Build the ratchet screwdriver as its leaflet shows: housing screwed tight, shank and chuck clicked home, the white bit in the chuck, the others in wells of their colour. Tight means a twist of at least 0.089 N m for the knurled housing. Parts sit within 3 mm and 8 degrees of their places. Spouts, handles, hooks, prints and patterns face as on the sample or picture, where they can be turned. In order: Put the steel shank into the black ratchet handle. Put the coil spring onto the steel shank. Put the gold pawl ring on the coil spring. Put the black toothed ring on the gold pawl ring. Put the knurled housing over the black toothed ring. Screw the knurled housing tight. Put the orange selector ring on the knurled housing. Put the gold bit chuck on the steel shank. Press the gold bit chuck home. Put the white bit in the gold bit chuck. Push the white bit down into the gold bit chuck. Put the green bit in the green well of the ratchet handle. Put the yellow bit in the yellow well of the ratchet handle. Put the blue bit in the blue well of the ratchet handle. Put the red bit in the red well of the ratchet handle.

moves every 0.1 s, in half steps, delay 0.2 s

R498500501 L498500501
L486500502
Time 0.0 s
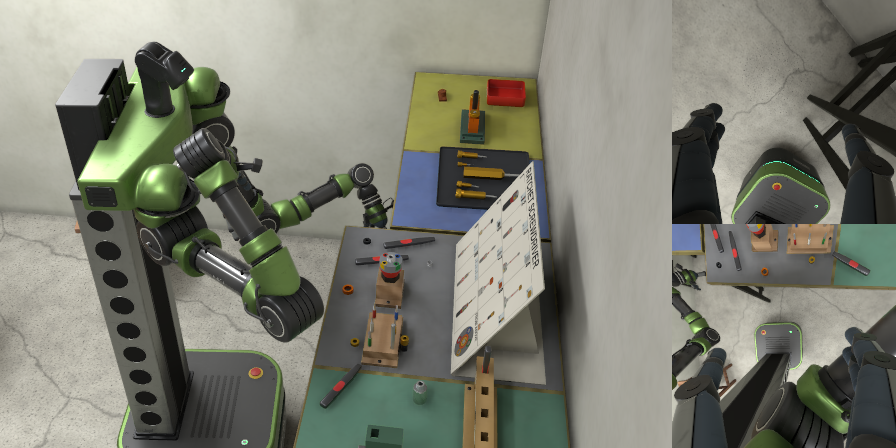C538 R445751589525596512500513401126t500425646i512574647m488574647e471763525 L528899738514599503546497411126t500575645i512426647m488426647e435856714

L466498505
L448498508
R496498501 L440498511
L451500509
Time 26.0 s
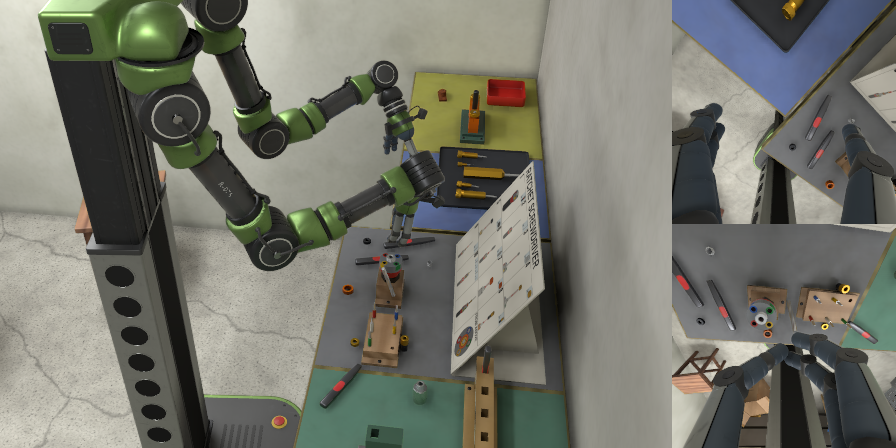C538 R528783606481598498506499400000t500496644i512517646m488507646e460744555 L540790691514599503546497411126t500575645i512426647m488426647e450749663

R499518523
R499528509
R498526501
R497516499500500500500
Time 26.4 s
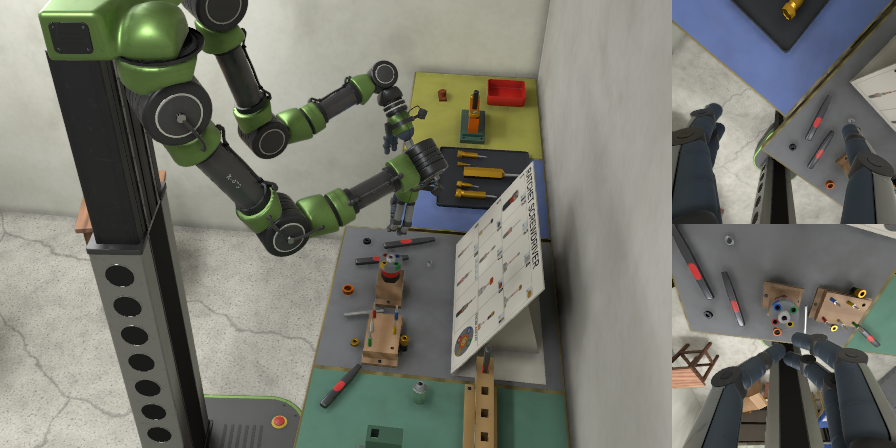C538 R529784615479598494513497401002t500493645i512517646m488506646e466740561 L540790691514599503546496411126t500575645i512426647m488426647e450749662

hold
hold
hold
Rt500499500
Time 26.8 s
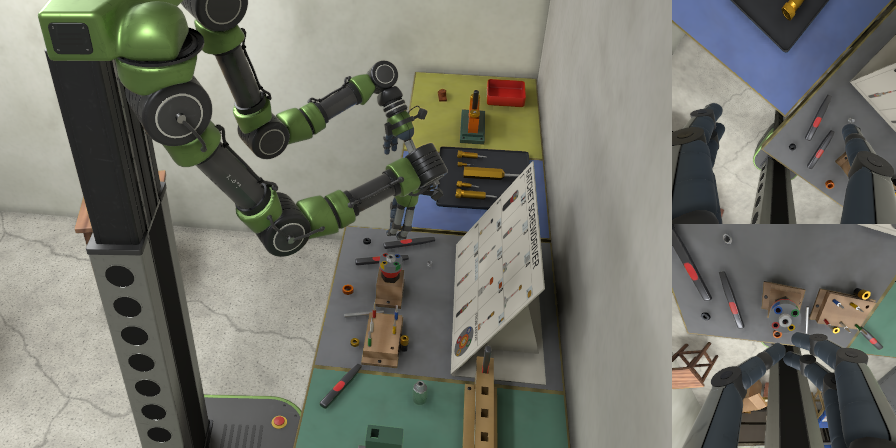C538 R529787615479598494513497401002t500493645i512517646m488506646e466740561 L540790691514599503546496411126t500575645i512426647m488426647e450749662

Rt500490503i500508502m500510503
Rt500468507i500527505m500531507
Rt500450504i500543503m500546505
Rt500447498i500544499m500549500
Rt500460494i500532496m500542494
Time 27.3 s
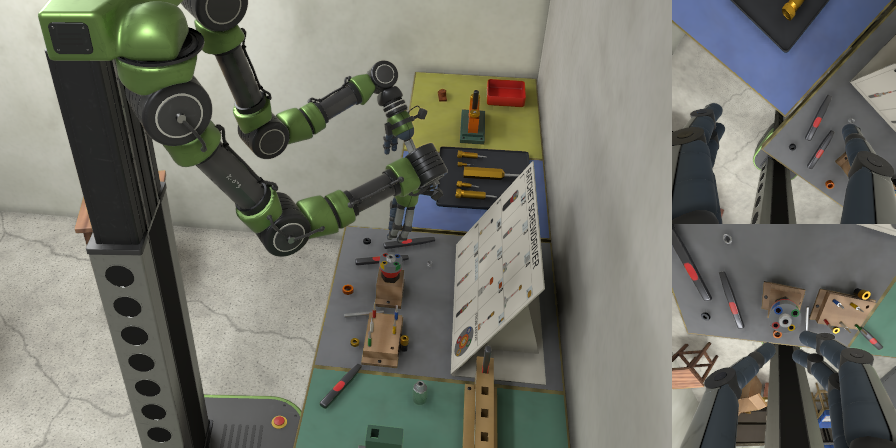C538 R529787615479598494513497401038t500474651i512532650m488524651e466740561 L540790691514599503546496411126t500575645i512426647m488426647e450749663

Ri500519496
Rt500491497
hold
R497500497499498498500t500504499i500497499m500497499
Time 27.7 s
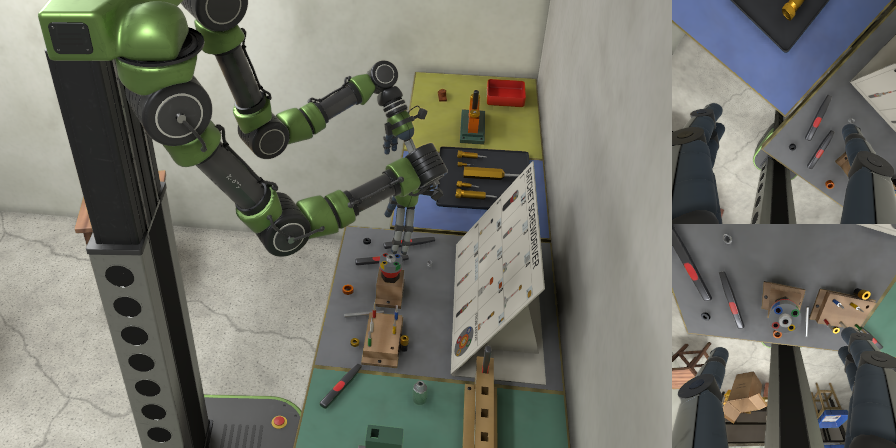C538 R529787615479598494513497401126t500426646i512572648m488571648e466740561 L540790691514599503546496411126t500575645i512426647m488426647e450749663

R491504497498488494500t500512500i500488500m500489500
R483510493496476487500m500489500
R472518490495458478500t500511499i500490499m500489499
R462526487493444471500t500511499i500490499m500489499
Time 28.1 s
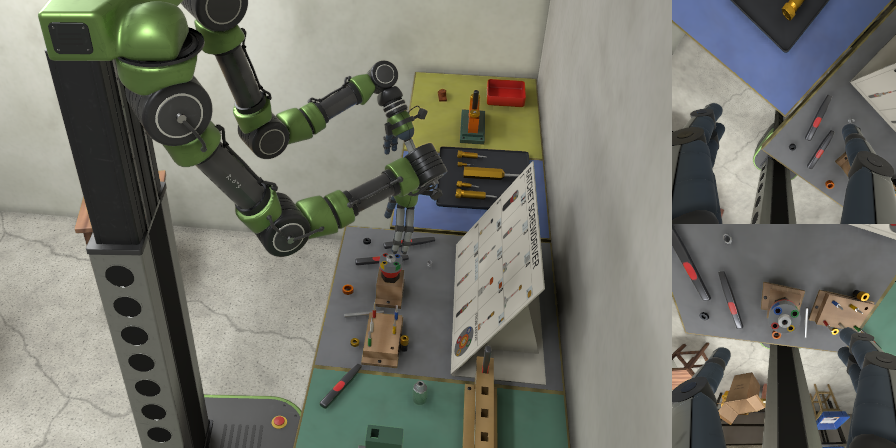C538 R528788615480598493516496401116t500433646i512565647m488566647e465740561 L540790691514599503546496411126t500575645i512426647m488426647e450749663

R453534484491430465500t500511500i500490500m500489500
R448538481490424461500t500512500i500489500m500488500
R445540480489420457500t500513497i500488498m500487497
R445540480489418457500t500512493i500489495m500488493
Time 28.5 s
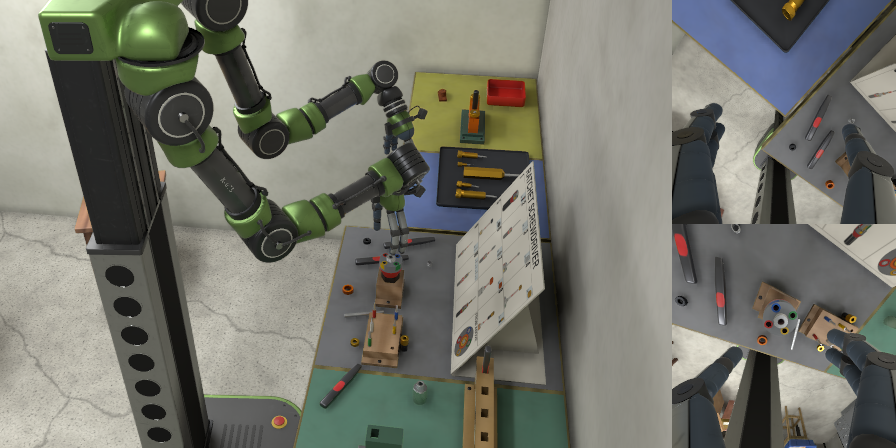C538 R523792613499599486543488410090t500446645i512553647m488553646e459743561 L540790691514599503546496411126t500575645i512426647m488426647e450749663

R445540478489418457500t500513486i500488488m500487486
R447542477489418457500t500512487i500487486m500488487
R448542477489418459500t500512491i500489489m500489491
R450542476488418462500t500511496i500489494m500490496
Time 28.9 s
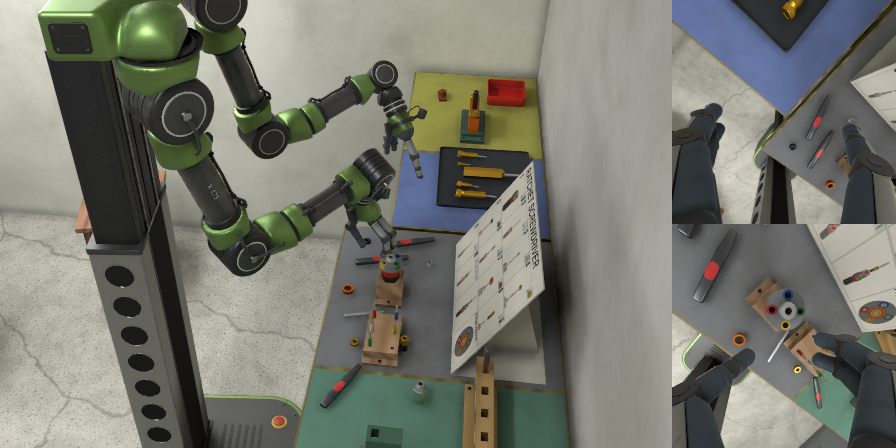C538 R516798610528595486572470438056t500463636i512537639m488535636e445748556 L540790691514599503546496411126t500575645i512426647m488426647e450749663

R455540477487416466500t500510499i500490498m500489499
R461540477487416473500t500505500i500492500m500493500
R467540477486414481500t500503499i500498500m500498500
R474540477484414488500t500503500i500498500m500497500
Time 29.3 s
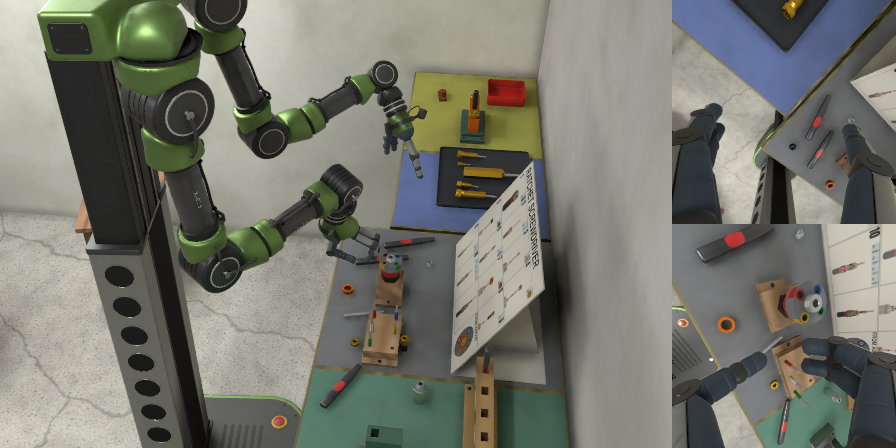C538 R509805606551586498583451476030t500476630i512524630m488522631e432751547 L540790691514599503546496411126t500575645i512426647m488426647e450749663

R480540477480414496500t500501500i500499500m500499500
R488538476478414503500t500503499i500497499m500497499
R495538477474416510500t500501500i500499500m500499500
R500538479471416515500t500503499i500499500m500498500
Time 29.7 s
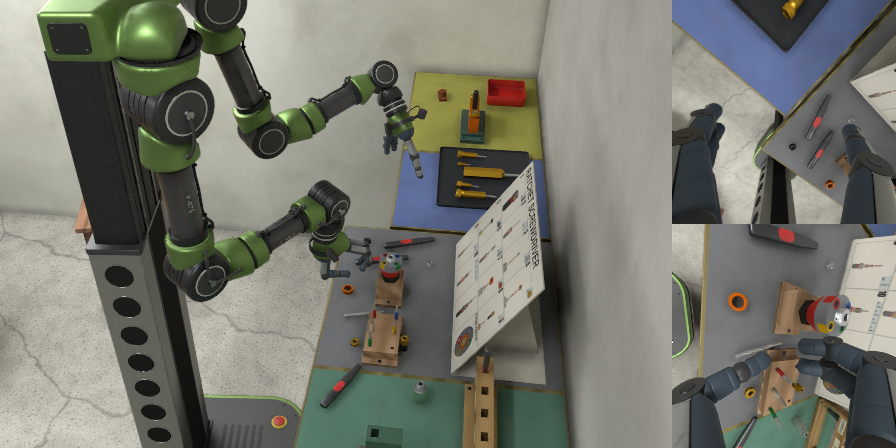C538 R506811603553583515581445520025t500478629i512521631m488520631e426752541 L540790691514599503546496411126t500575645i512426647m488426647e450749663

R502536480470416518500t500502500i500497500
R502536480469414520500t500501500i500499500
R502536480469414520500t500503499i500497499m500497499
R502536480467414521500t500501500i500499500m500499500
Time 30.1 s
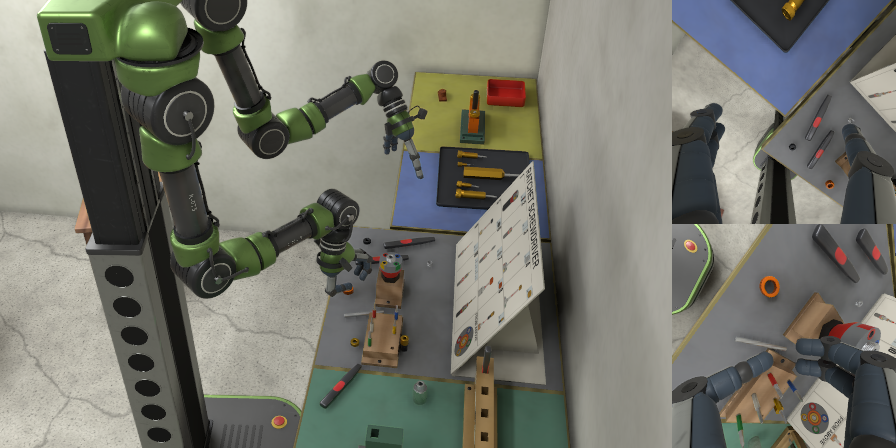C538 R505817600537590523566457561020t500481629i512519630m488518630e428752544 L540790691514599503546496411126t500575645i512426647m488426647e450749663

R503536482468414519500t500502499i500498499m500498499
R503536482468416519500t500499501i500499501m500501501
R503534482470420518500
R503530484472426517500i500500501
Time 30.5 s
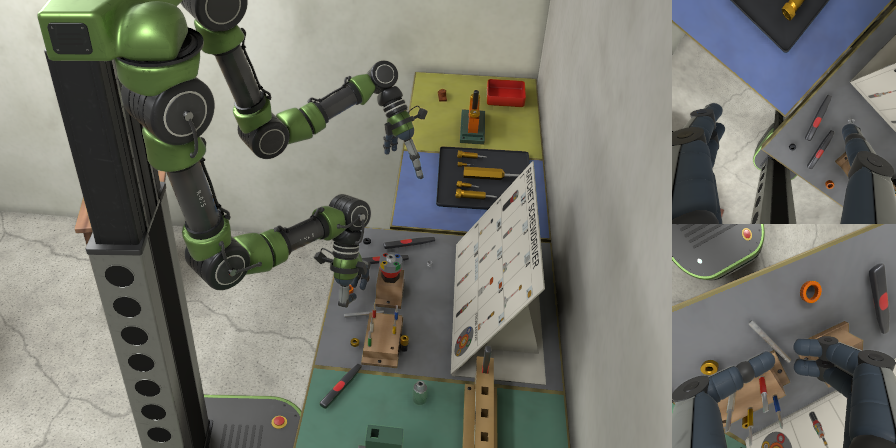C538 R506824598517597520533476591017t500483628i512517630m488516630e435751549 L540790691514599503546496411126t500575645i512426647m488426647e450749663

R501526485475438514500
R501518489482452510500
R498512492489470506500
hold
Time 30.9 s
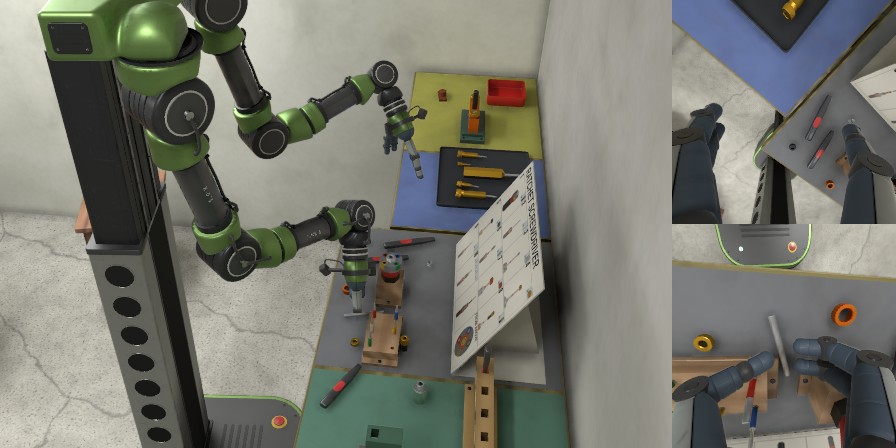C538 R506829595502600509497491600019t500482629i512517631m488517631e440750553 L540790691514599503546496411126t500575645i512426647m488426647e450749663

hold
hold
hold
R501512497
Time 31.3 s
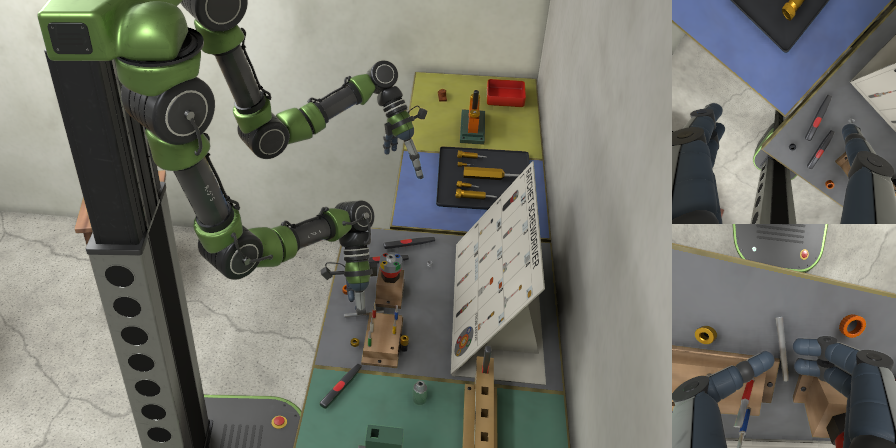C538 R506830594500600505488495599019t500482629i512517631m488517631e441749555 L540790691514599503546496411126t500575645i512426647m488426647e450749663

R503526497500502500500
R501538497
R499542498
R499538498500500500500
R499528498
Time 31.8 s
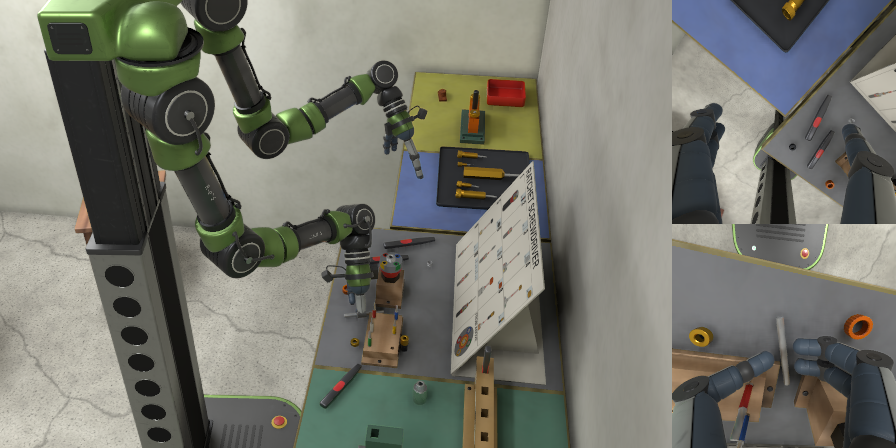C538 R507833594500600505488495599019t500482629i512517631m488517631e442749556 L540790691514599503546496411126t500575645i512426647m488426647e450749663

R497518499
hold
hold
hold
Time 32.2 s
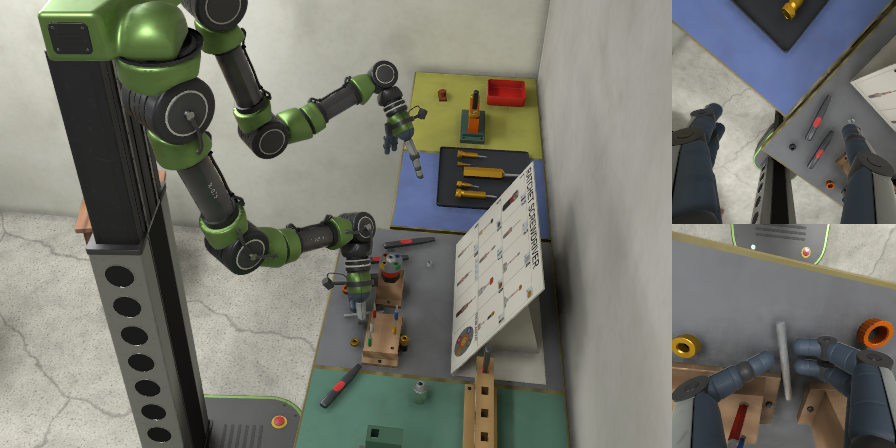C538 R507838594499600505488495599018t500482629i512517631m488517631e444748557 L540790691514599503546496411126t500575645i512426647m488426647e450749663

hold
Rt500504501i500495500m500495500
hold
Rt500504501i500495500m500495500
Rt500504501i500495500m500495500
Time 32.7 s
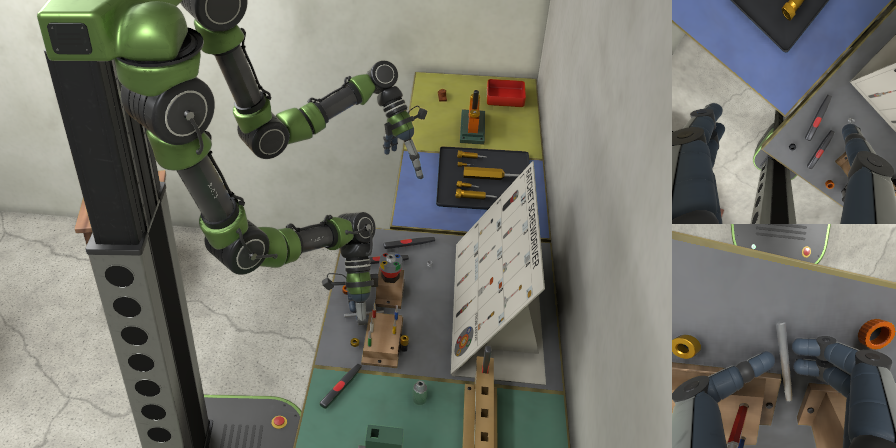C538 R507838594500600505488495599015t500483629i512515631m488515631e444748557 L540790691514599503546496411126t500575645i512426647m488426647e450749663

Rt500504501i500495500m500495500 L497498499
Rt500504501i500495500m500495500
Rt500504501i500495500m500494500
Rt500503498i500497498m500497498
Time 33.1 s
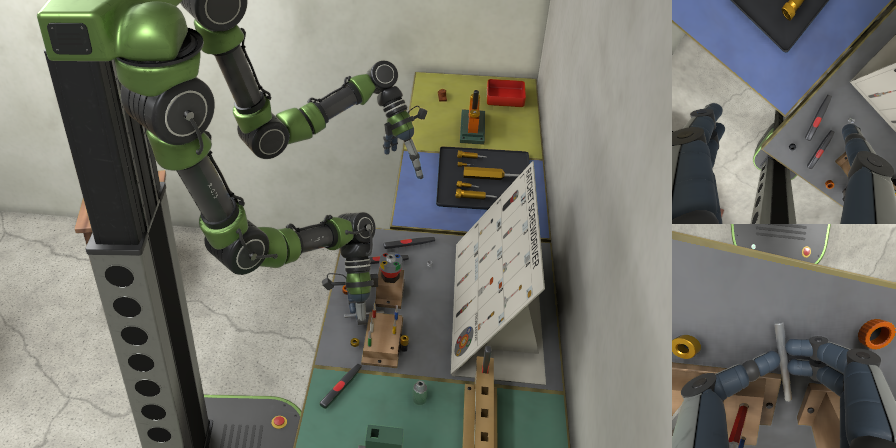C538 R507838594500600505488495599005t500488629i512509631m488510631e444748557 L540790691514599503546496411126t500575645i512426647m488426647e450749663

hold
hold
hold
Ri500499499
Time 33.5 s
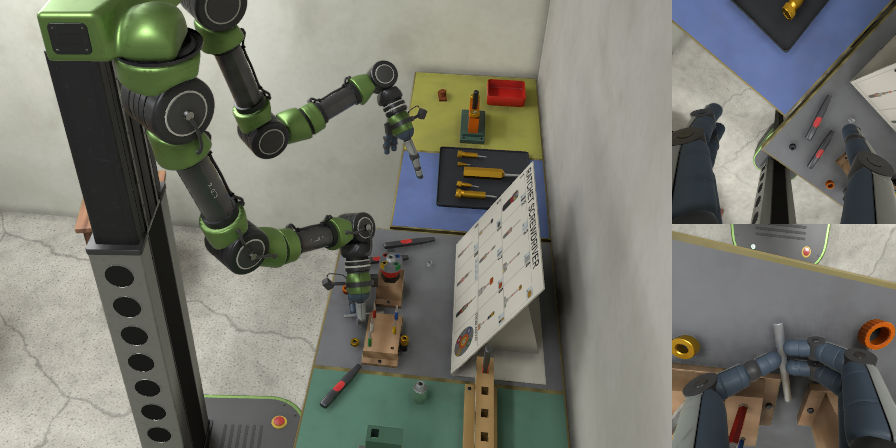C538 R507838594500600505488495599002t500489629i512508630m488508631e444748557 L540790691514599503546496411126t500575645i512426647m488426647e450749663

hold
hold
R497500499
R497498499
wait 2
R499496498
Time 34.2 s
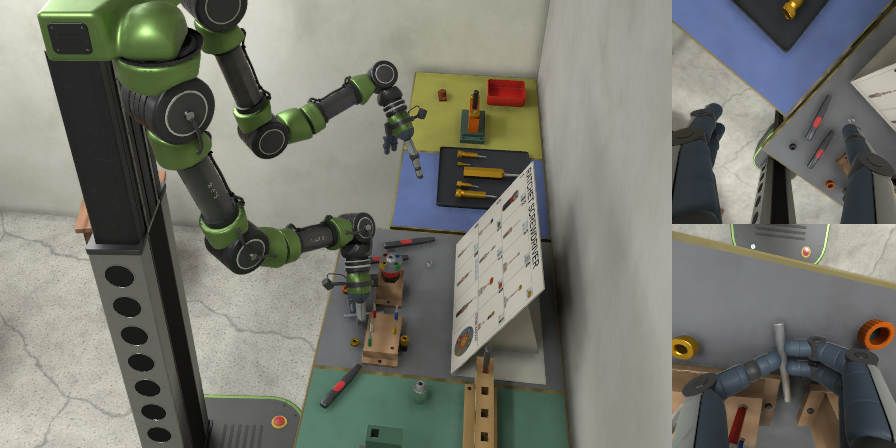C538 R507838594500600505488495599003t500489628i512508630m488508630e444748557 L540790691514599503546496411126t500575645i512426647m488426647e450749663

hold
R499494498
R497494499i500498499
R497488499
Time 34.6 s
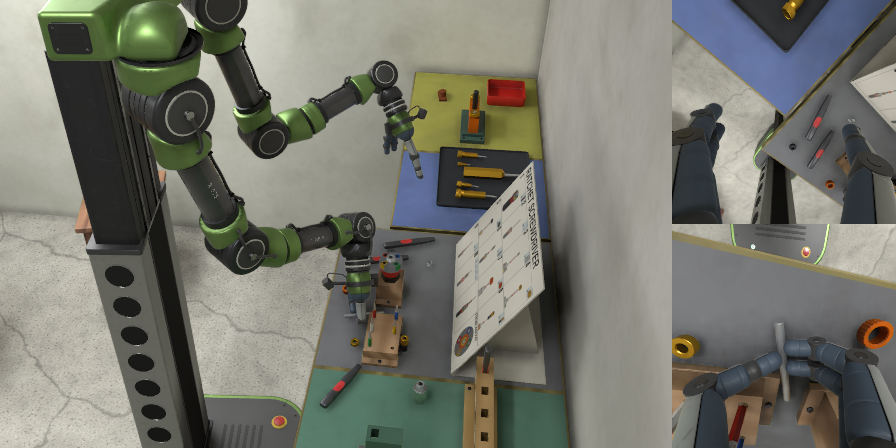C538 R507838594499600505488495599002t500490628i512508630m488508630e444748557 L540790691514599503546496411126t500575645i512426647m488426647e450749663

R497482499t500502499i500497499m500497499
R497476499t500503499
R497476497t500503499i500497499m500497499
Rt500503499i500497499m500497499
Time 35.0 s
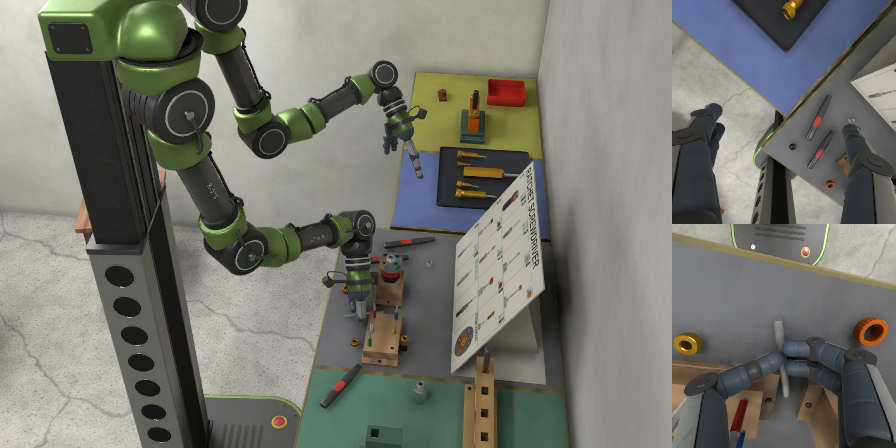C538 R507836595500600505488495599000t500491627i512507629m488507630e443749557 L540790691514599503546496411126t500575645i512426647m488426647e450749663

R499490498t500503499i500497499m500497499
Rt500504499i500497499m500497499
Rt500504499i500497499m500497499
R497498499t500504498i500496499m500496499
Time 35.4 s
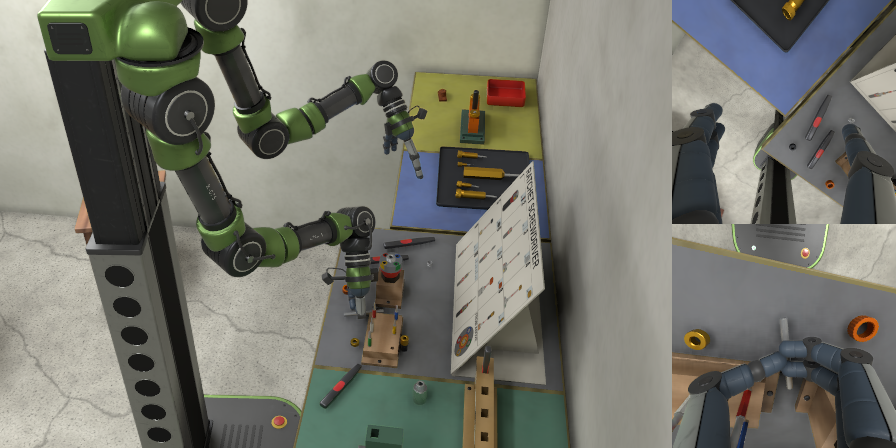C538 R507834594500600505488495599000t500494627i512504629m488504629e442749556 L540790691514599503546496411126t500575645i512426647m488426647e450749663

Rt500503499i500497499m500497499
Rt500499502i500500501m500500501
hold
Rt500496501i500504501m500504501
Rt500491501i500509501m500509501
Rt500489501i500512500m500512500
Ri500510500m500510500
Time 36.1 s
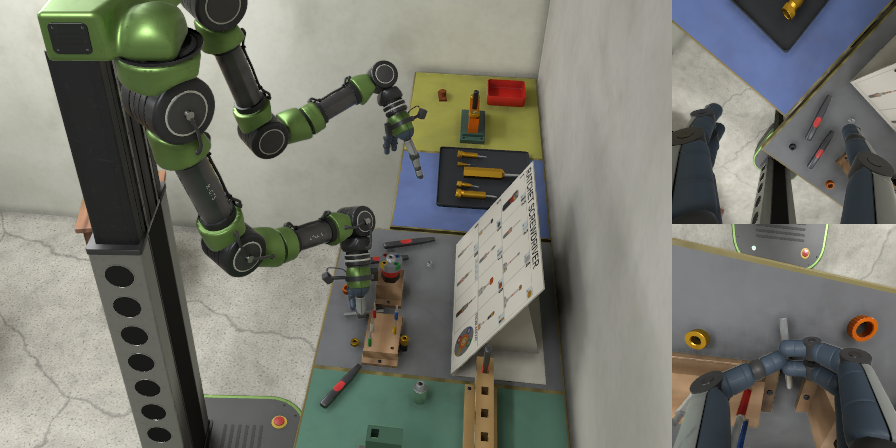C538 R507834594499600505488495599000t500492629i512505630m488505630e442749556 L540790691514599503546496411126t500575645i512426647m488426647e450749663

R499498498
hold
hold
hold
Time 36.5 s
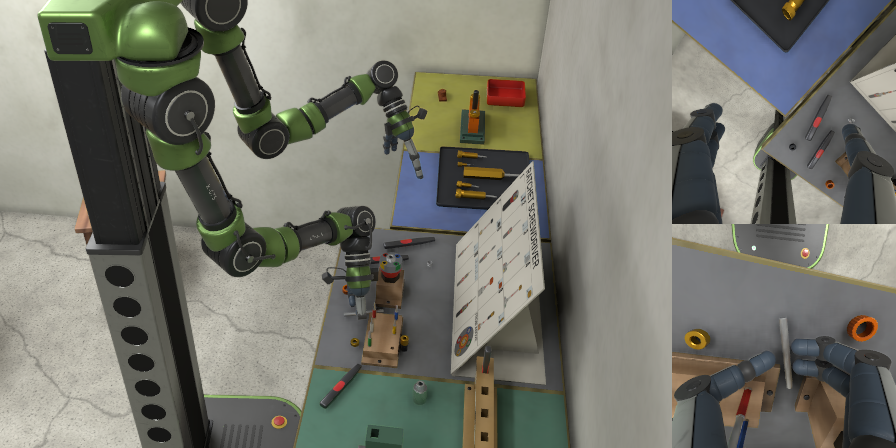C538 R507834594499600505488495599017t500483630i512516630m488516631e442749556 L540790691514599503546496411126t500575645i512426647m488426647e450749663

hold
R497502499
R498508501
R499516503
R499520504
R499522504
R499520503
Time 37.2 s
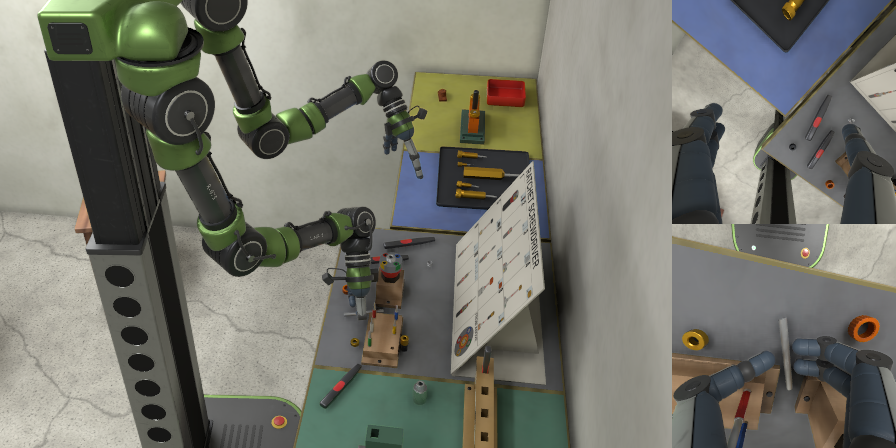C538 R507835595499600505488495599017t500482630i512517630m488517631e443749556 L540790691514599503546496411126t500575645i512426647m488426647e450749663

R497518499
hold
R499506498
hold
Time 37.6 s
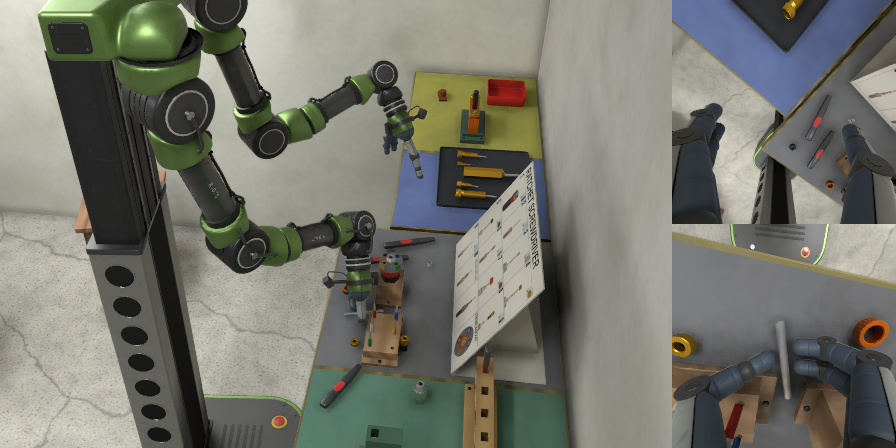C538 R507838595499600505488495599017t500483630i512517630m488517631e445748558 L540790691514599503546496411126t500575645i512426647m488426647e450749663

Rt500499501
Rt500498501
Rt500498502
Rt500503501i500495500m500495500
hold
Rt500504501i500495500m500495500
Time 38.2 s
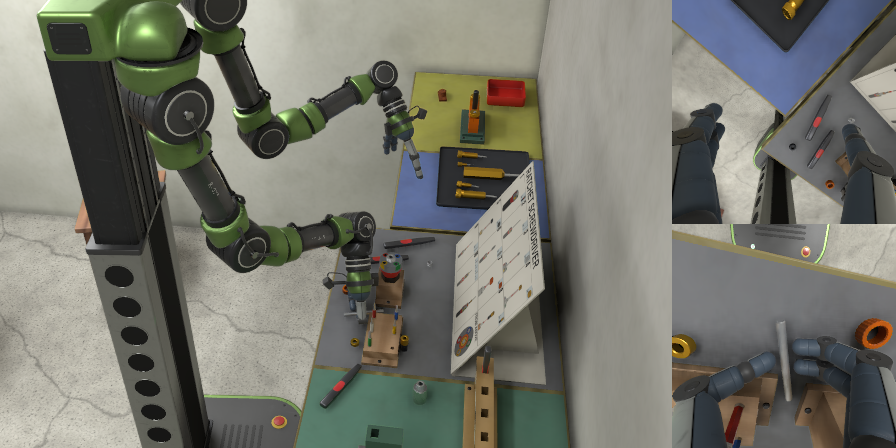C538 R507838595499600505488495599017t500483628i512517630m488517631e445748558 L540790691514599503546496411126t500575645i512426647m488426647e450749663

Rt500504501i500495500m500495500
Rt500504501i500495500m500495500
Rt500504501i500495500m500495500
Rt500499501i500498500m500499500
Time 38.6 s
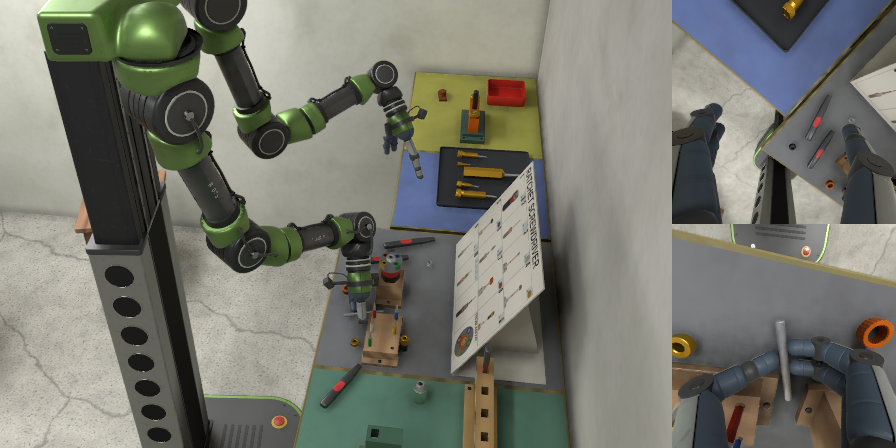C538 R507838595500600505488495599007t500487628i512511631m488511631e445748558 L540790691514599503546496411126t500575645i512426647m488426647e450749663

Rt500502499i500498498m500498498
Rt500503498i500497498m500497498
hold
hold
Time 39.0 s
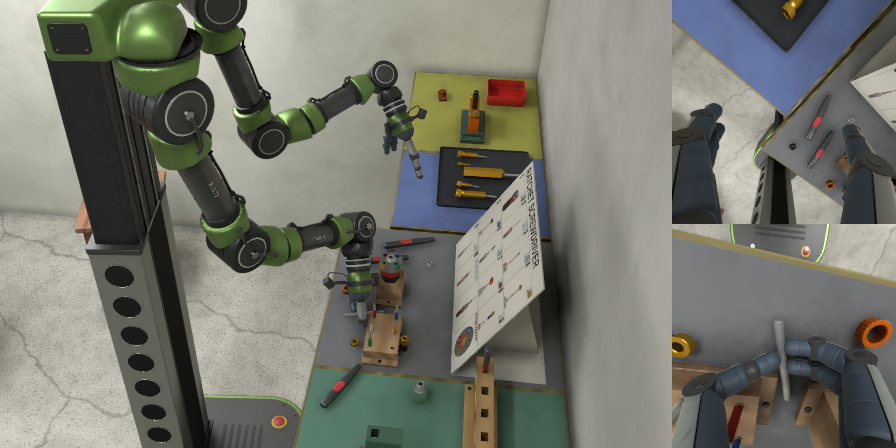C538 R507838595500600505488495599003t500488629i512508631m488509631e445748558 L540790691514599503546496411126t500575645i512426647m488426647e450749663

hold
Rt500503500
hold
hold
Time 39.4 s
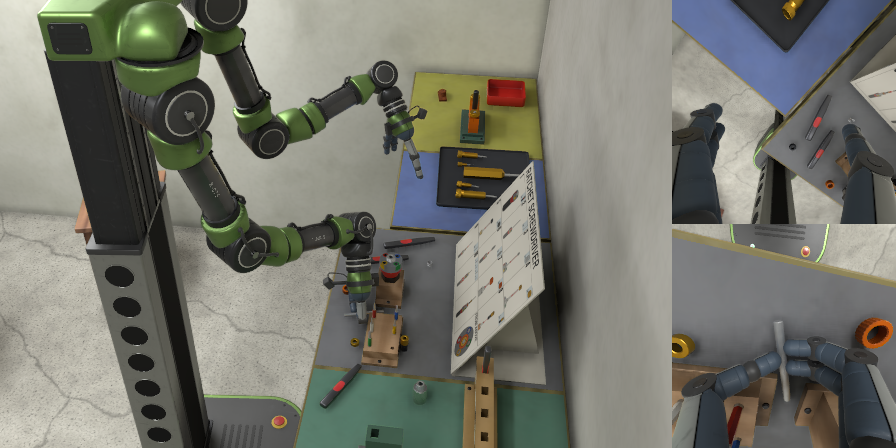C538 R507838595500600505488495599002t500489628i512508630m488508630e445748558 L540790691514599503546496411126t500575645i512426647m488426647e450749663

R497502499503500501500
R497504499504500501500
hold
R497504499506500500500
hold
